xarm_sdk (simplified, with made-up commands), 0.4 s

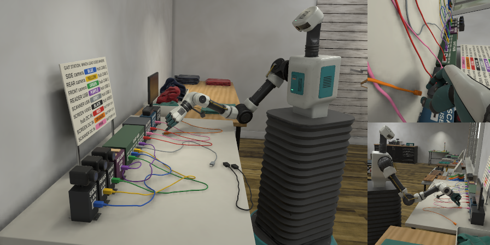R 645 -350 838, 52 -41 -75, 62 79 -1, 10, tips 15 29 125, 15 65 126, 6 43 74, -10 41 63, -22 39 59. Base. Camera 1192 1078 1325, -39 -88 -28, -92 40 2
arm.set_servo_cartesian([645.1, -349.7, 838.0, -179.3, 41.4, 142.4])
arm.set_gripper_position(91)
arm.move_thumb(15.3, 28.8, 124.6)
arm.move_index(15.1, 65.2, 125.6)
arm.move_middle(6.4, 43.0, 73.6)
arm.move_ring(-9.9, 40.6, 63.4)
arm.move_little(-21.8, 38.7, 59.2)
base.move(0.0, 0.0, 0.0)

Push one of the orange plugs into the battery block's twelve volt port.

arm.set_servo_cartesian([645.0, -350.1, 841.5, -179.2, 41.4, 144.0])
arm.set_gripper_position(88)
arm.move_thumb(15.2, 28.9, 124.6)
arm.move_index(15.1, 64.3, 125.6)
arm.move_middle(6.4, 43.3, 74.3)
arm.move_ring(-9.9, 40.5, 65.6)
arm.move_little(-21.5, 38.7, 59.5)
base.move(-0.1, -0.1, 0.0)
